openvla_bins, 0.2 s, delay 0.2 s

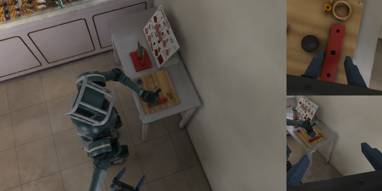R -48 394 1213, 51 -56 66, 84 17 -52, 110. L 102 43 1874, 38 20 90, 33 88 -34, 44. Base. Camera 1819, 1 -36 -93

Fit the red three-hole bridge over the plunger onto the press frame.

128 128 128 128 128 128 255 133 129 135 128 128 128 102 128 128 128
